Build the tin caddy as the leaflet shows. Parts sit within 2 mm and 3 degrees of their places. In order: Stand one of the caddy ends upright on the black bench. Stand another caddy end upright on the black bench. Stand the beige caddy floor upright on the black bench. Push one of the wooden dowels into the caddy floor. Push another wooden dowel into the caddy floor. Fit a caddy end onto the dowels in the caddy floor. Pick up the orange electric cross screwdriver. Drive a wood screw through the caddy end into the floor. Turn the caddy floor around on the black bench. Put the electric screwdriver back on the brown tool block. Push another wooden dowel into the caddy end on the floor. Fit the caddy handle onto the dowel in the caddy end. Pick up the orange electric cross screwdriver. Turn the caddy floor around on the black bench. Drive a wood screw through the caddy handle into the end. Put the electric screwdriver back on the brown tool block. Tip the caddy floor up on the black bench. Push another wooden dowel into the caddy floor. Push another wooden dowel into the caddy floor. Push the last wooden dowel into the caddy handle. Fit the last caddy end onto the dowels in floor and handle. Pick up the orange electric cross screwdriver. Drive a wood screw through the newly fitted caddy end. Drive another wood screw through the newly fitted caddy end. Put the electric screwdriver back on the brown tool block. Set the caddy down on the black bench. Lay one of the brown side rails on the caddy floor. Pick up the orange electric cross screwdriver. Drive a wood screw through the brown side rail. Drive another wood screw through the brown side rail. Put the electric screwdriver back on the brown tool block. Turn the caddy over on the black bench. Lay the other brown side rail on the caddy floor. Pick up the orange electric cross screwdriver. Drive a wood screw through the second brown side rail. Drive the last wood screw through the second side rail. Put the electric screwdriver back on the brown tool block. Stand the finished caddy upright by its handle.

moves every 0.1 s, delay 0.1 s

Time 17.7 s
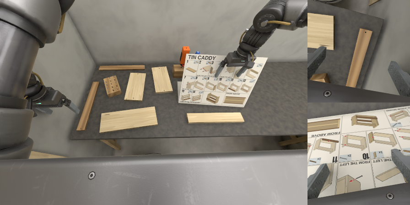C558 R600612361500600500400500499110e623523308 L399612309500600500400500498110e449510323

hold
R500498500 L500498500
R500493500e500493500 L500493500e500493500
R500485500e500485500 L500485500e500485500
R500477500e500478500 L500477500e500478500
R500472499e500474499 L500472499e501473498
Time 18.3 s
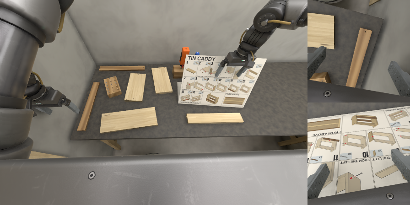C558 R600611361500600500400500499110e623521308 L399611309500600500400500498110e449508322

R500472499e500475499 L500473499e501474498
R500476500e500477500 L500476500e500476499
R500477500e500477500 L500477500e500477500
R500478500e500477500 L500477501e500477500
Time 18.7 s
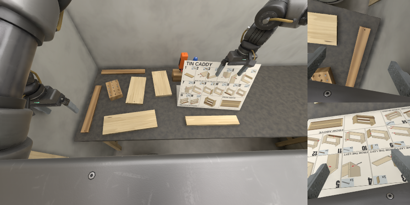C558 R600610361500600500400500499110e623521308 L399610309500600500400500498110e450507322

R500478500e500478500 L500479500e500479501
R500478500e500478500 L500479500e499479501
R500476500e500477500 L500477499e500477500
R500478500e500477500 L499477500e500477500
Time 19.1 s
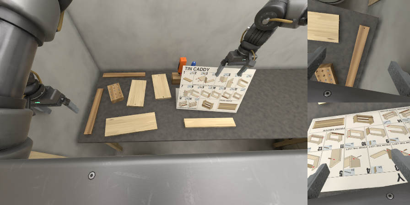C558 R600610361500600500400500499110e623521308 L399610309500600500400500498110e450507322

R500480500e500479500 L500479500e499479501
R499485500e500482501 L500485500e498484503
R499492500e500489501 L500492500
R500498500
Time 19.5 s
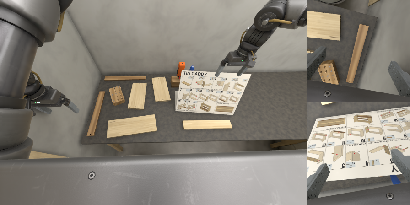C558 R600612361500600500400500499110e623523308 L399612309500600500400500498110e449510323

hold
hold
hold
hold
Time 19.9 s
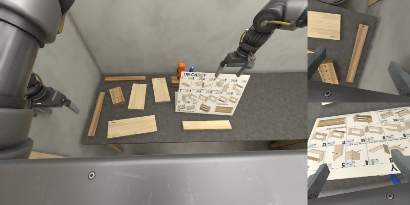C558 R600612361500600500400500499110e623523308 L399612309500600500400500498110e449510323

B500500496
B500500489
B500500479
B500500469
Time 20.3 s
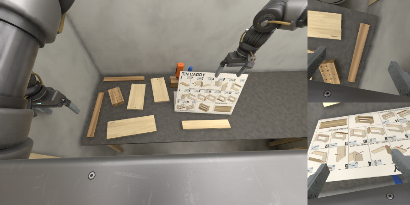C558 R600612361500600500400500499110e623523308 L399612309500600500400500498110e450510323

R502500499 L502499500 B500500459
B500500452
R502500499 B500500444
R501500499 L501500500 B500500438
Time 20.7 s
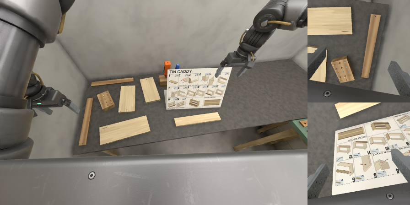C558 R600612361500600500400500499110e623523308 L399612309500600500400500498110e449510323

B500500432
R501500499 B500500428
B500500423
L501499500 B500500422
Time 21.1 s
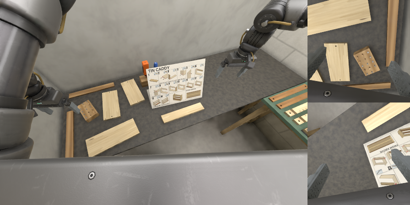C558 R601612361500600500400500499110e624523307 L400612309500600500400500498110e450510322

B500500421
B500500419
B500500421
B500500423
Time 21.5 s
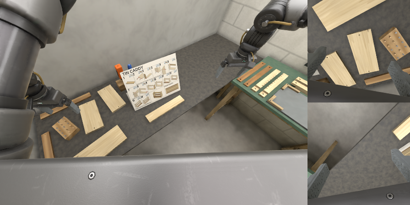C558 R601612361500600500400500499110e623523307 L400612309500600500400500498110e450510322

B500500426
B500500432
B500500436
B500500443
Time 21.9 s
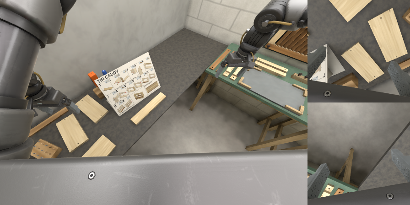C558 R600612361500600500400500499110e623523307 L399612309500600500400500498110e450510322

B500500451
L498500499 B500500459
R498499501 B500500467
B500500476
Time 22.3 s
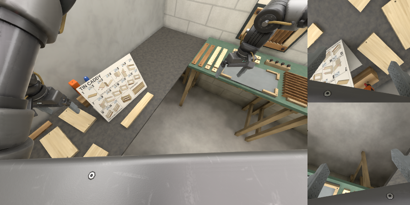C558 R600612361500600500400500499110e623523308 L399612309500600500400500498110e449510323

B500500486
R498500500 L498501499 B500500495
hold
hold
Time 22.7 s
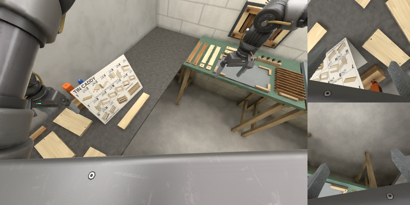C558 R600612361500600500400500499110e623523308 L399612309500600500400500498110e449510323

L500500500
hold
R501500500
hold
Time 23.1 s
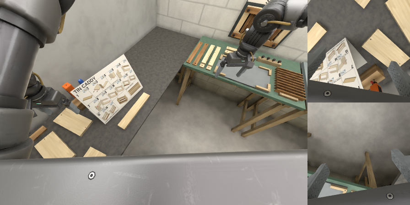C558 R600612361500600500400500499110e623523308 L399612309500600500400500498110e449510323

hold
hold
L499500499
L495501497498503502500
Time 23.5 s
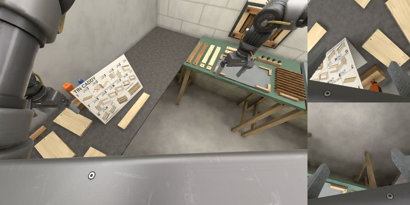C558 R600612361500600500400500499110e623523308 L399612309500600500400500499110e449510323

L486502494496507506500e502503501
L477504491493511509500e502503501
L467503489490516512500e503506502
L458501487486520515500e506510503
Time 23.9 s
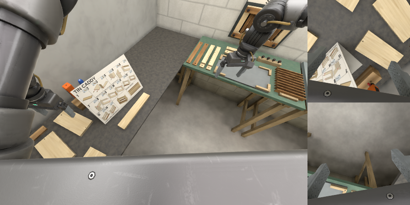C558 R600612361500600500400500499110e623523308 L391613306488599492401490513110e449512323

L450497488483524518500e509512504
L444491490480527521500e508514503
L441483494477528522500e509515503
L439475500475529523500e511517504
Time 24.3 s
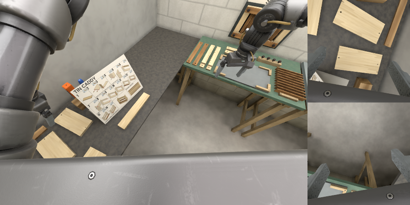C558 R600612361500600500400500499110e623523308 L369610302457588477418474551110e452516325

L441468508473529524500e512518504
L446462515471528524500e511518503
L453457521470526524500e510518503
L461453526470524524500e510517502
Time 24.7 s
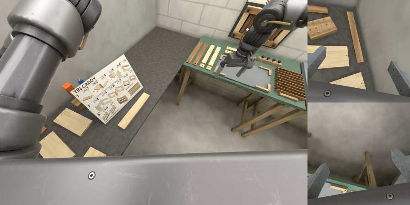C558 R600612361500600500400500499110e623523308 L348596307424558472453480586110e455523326

L471452530472521523500e510517502
L481454532474518522500e510516501
L489456531476514520500e510514501
L495462528479511518500e508514501
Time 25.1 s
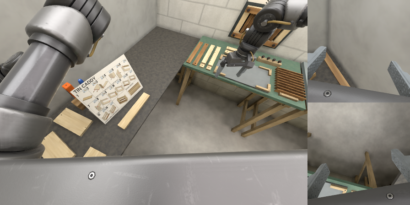C558 R600612361500600500400500499110e623523308 L339578319405524479479503598110e458528326

L499468524483508516500e506512501
L502476519488506513500e503510501
L502483513492504509500e504506500
L501490508495502505500e503504500
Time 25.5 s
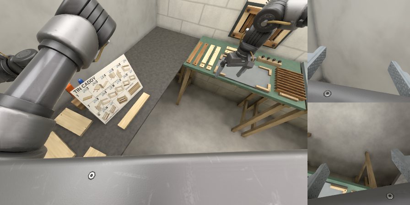C558 R600612361500600500400500499110e623523308 L339568327401503485486518597110e460531327

L501496503498501502500
hold
hold
hold
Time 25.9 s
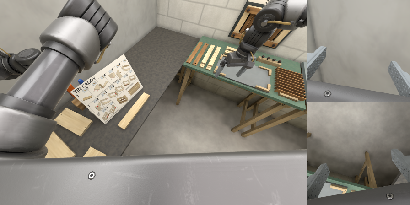C558 R600612361500600500400500499110e623523308 L340567328401501486486520597110e461532327

L499492504500498507500
L499482510501495515500
L500469517502492525500
L503460522503490533500
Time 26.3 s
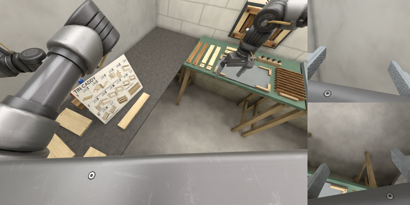C558 R600612361500600500400500499110e623523308 L339560331404483479477515596110e459541328

L509458525503489537500e475565506
L516459525503489538500e463569502
L525464522503489539500
L534472518503489538500
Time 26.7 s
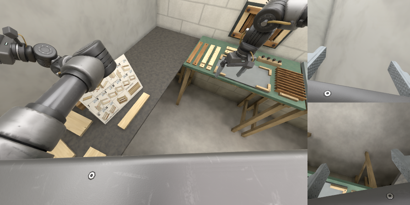C558 R600612361500600500400500499110e623523308 L345543340428441464460493591110e447568329

L535485512502491532500
L531494507501493526500
L529497504501493522500
L529499503501494521500e445546468
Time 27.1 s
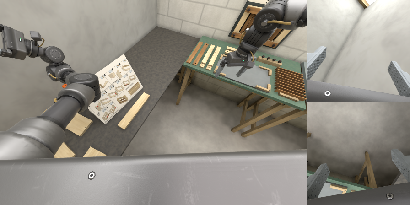C558 R600612361500600500400500499110e623523308 L358539344459421455456474586110e425592321

L531502503501494522500e448540465
L533505501501493524500e452532466
L535506500501492524500e456521470
L543508500502491529500e452512471
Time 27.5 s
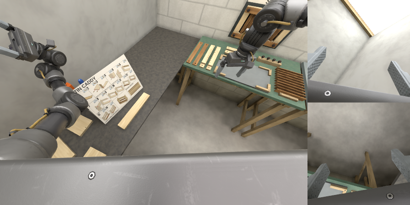C558 R600612361500600500400500499110e623523308 L371541344489414450458459581110e406605309

L550511500503490534500e446501471
L554515500503489538500e442491473
L554516500503489539500e443481475
L554517500503488539500e443471478
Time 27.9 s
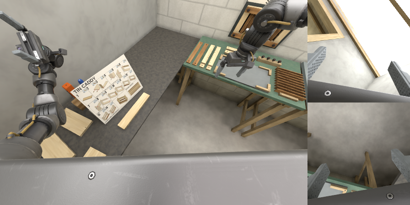C558 R600612361500600500400500499110e623523308 L392546344537423448473438574110e385603299

L553517501503488538500e445461481
L550518501503488537500
L546518502503489535500
L540516502502490531500
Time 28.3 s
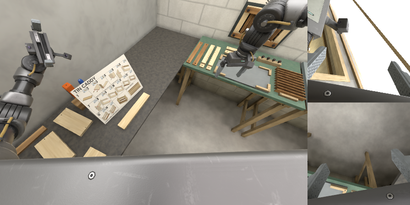C558 R600612361500600500400500499110e623523308 L411554344576454453497427568110e365587292

L534513502502491526500
L530511502502492523500
L528510503502493522500
L527510503502493522500
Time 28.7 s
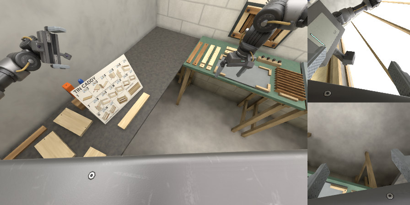C558 R600612361500600500400500499110e623523308 L424560344590483460515427566110e356566291

L527510503502492522500
L526511503502492522500
L530514503503491526500e501434499
L536519503503490532500e510433503
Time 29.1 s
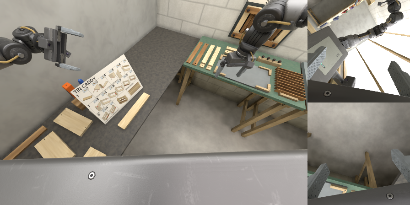C558 R600612361500600500400500499110e623523308 L435564345595512470530432567110e354541291

L540523502503490537500e517435507
L543523502503489538500
L547523502503490532500
L554522502503493524500
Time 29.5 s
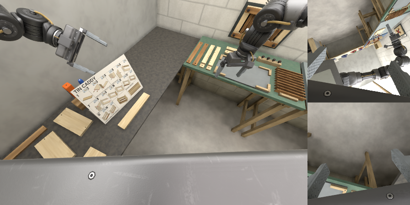C558 R600612361500600500400500499110e623523308 L452573346581556484549448569110e363519296

L559521502502496514500
L562520501
L564519501
L565518500e542508535
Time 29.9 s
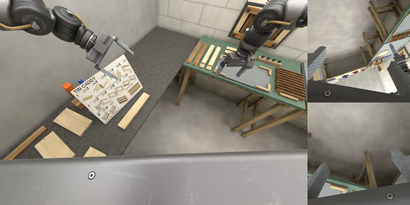C558 R600612361500600500400500499110e623523308 L476582345574566488554453570110e378517309

L566518500e546509534
L565519499e546512531
L564521498e549515529
L562524497
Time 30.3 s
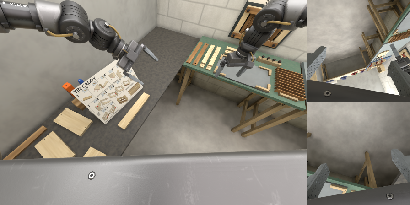C558 R600612361500600500400500499110e623523308 L501590345574567488554453570110e397521322

L556530493
L547539487
L534540484
L519534486
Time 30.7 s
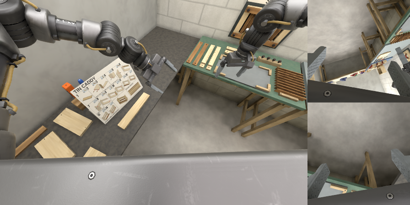C558 R600612361500600500400500499110e623523308 L521606339574566488554453570110e413532329

L507522490e508514504
Le502504501
L500502499
hold
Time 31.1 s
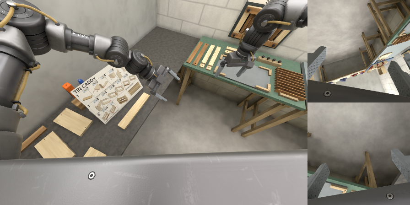C558 R600612361500600500400500499110e623523308 L522610337574566488553453570110e416535330

hold
hold
hold
B504500499
B513500498
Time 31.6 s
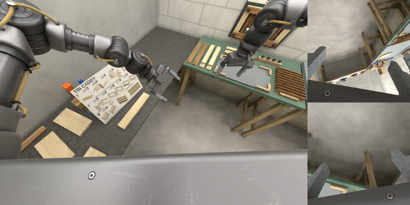C558 R600612361500600500400500499110e623523308 L522610337574566488553453570110e416535331

B525500496
L500502504 B537500494
B547500492
B554500491
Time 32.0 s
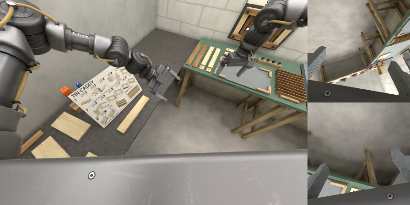C558 R600611362500600500400500499110e623523311 L522610338574566488553452570110e416535334

B558499490
B559499490
B557500492
B552500494
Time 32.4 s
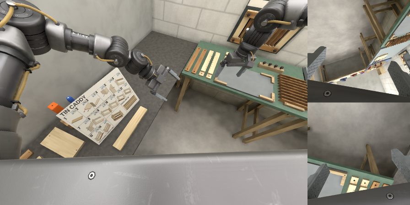C558 R600612361500600500400500499110e623523311 L522610337574566488553453570110e416535333

B543500493
B534500494
B523500496
hold
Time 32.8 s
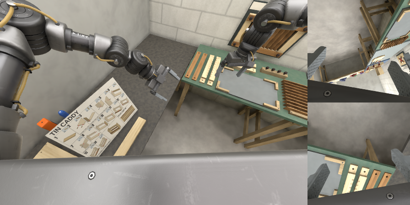C558 R600612361500600500400500499110e623523307 L522610337574566488553453570110e416535330

B501500502
B499500508
B500500514
B500500520
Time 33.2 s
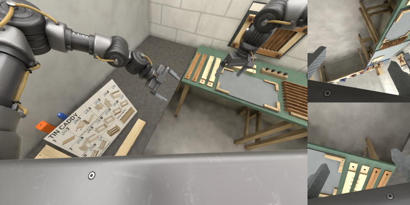C558 R600611362500600500400500499110e622523310 L522610338574566488553452570110e415535331

B500500526
R499501502 B500500531
L499499499 B500500536
B500500540
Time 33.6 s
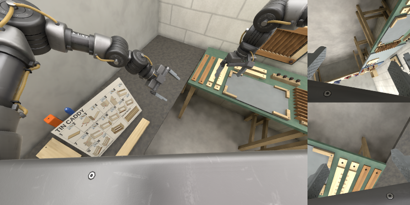C558 R600612361500600500400500499110e621523309 L522610337574566488553453570110e414535328

R499499499 B500500546
B500500551
R499500501 B500500555
R499500501 L499500500 B500500559
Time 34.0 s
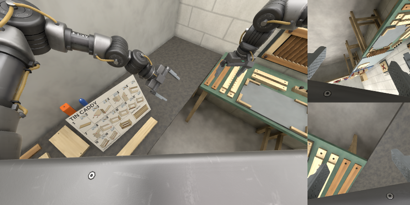C558 R600612361500600500400500499110e621523311 L522610337574566488553453570110e413535328

B500500563
B500500566
R499499499 B500500571
L499500500 B500500574
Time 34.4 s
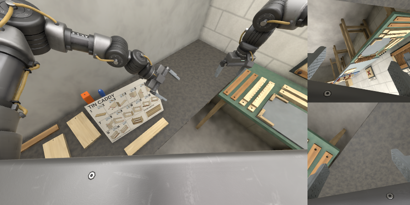C558 R600612362500600500400500499110e620523312 L522610337574566488553453570110e412535328

B500500576
R499500500 B500500579
B500500580
B500500582
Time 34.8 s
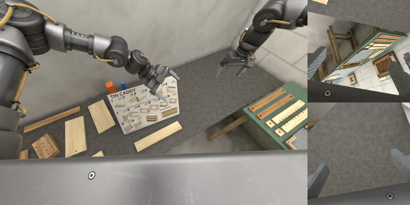C558 R599612362500600500400500499110e620523312 L522610337574566488553453570110e412535327

B500500582
B500500584
B500500584
B500500585
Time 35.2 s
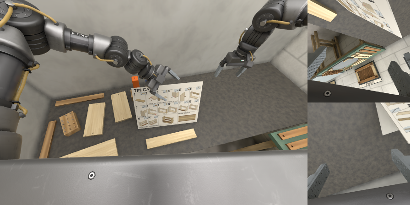C558 R599612362500600500400500499110e619523312 L522610337574566488553453570110e412535327

B500500585
B500500584
B500500584
B500500581
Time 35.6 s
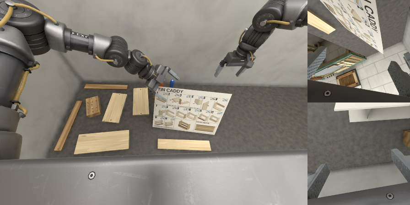C558 R599612362500600500400500499110e620523312 L522610337574566488553453570110e412535327

B500500580
B500500579
B500500574
B500500571
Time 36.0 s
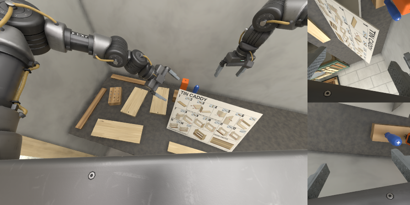C558 R599612362500600500400500499110e620523312 L522610337574566488553453570110e412535327

B500500568
B500500564
B500500561
B500500557
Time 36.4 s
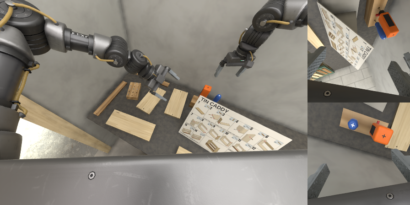C558 R599612362500600500400500499110e620523311 L522610337574566488553453570110e413535328

B500500552
R501500499 B500500548
B500500543
B500500538
